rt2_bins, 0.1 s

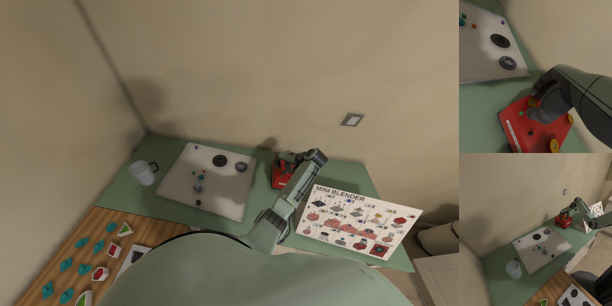R 404 -546 156, 0 -1 -100, 100 -9 0, 30, tips 19 31 148, 31 81 150, 8 81 150, -14 49 79. Base. Head -29 49. Camera 98 -38 893, 57 -31 -76, -48 -88 0

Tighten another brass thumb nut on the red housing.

0 128 128 128 128 128 155 187 128 128 128 128 128 128 128 128 128 128 128 128 128 128 128 128 128
